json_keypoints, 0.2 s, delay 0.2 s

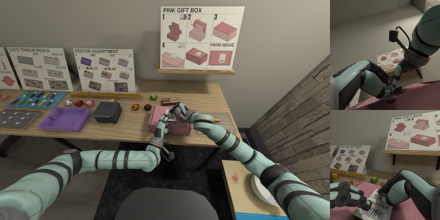R 533 -1 94, 20 73 -66, 97 -4 25, 0, tips 11 33 103, 18 39 104, 4 39 101. L 462 4 107, 80 -48 -35, -49 -19 -85, 17, tips 14 -23 104, 17 -53 105, 3 -54 105. Base. Head 4 42. Camera 142 5 559, 65 5 -76, 6 -100 -1
{"right": {"points": [508.4, -87.7, 173.2, 522.9, -0.3, 91.7, 542.3, -1.0, 96.8], "thumb": [11.3, 32.6, 103.0], "index": [18.1, 39.2, 104.5], "middle": [3.9, 38.6, 101.2]}, "left": {"points": [365.9, 62.1, 148.7, 453.1, 0.4, 90.9, 471.2, 7.5, 122.9], "thumb": [13.6, -23.4, 104.1], "index": [17.4, -53.2, 105.4], "middle": [3.0, -53.7, 105.1]}, "base": [0.0, 0.0, 0.000], "head": [0.064, 0.727]}

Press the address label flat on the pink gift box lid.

{"right": {"points": [510.2, -85.8, 162.2, 524.0, 1.3, 80.3, 543.4, 0.6, 85.2], "thumb": [11.2, 34.9, 102.0], "index": [18.9, 41.5, 104.8], "middle": [3.2, 40.8, 105.0]}, "left": {"points": [358.7, 62.4, 148.2, 446.2, 1.0, 90.8, 463.6, 7.7, 121.3], "thumb": [13.6, -24.6, 104.5], "index": [17.4, -53.3, 105.4], "middle": [3.1, -53.2, 105.1]}, "base": [0.0, 0.1, 0.000]}
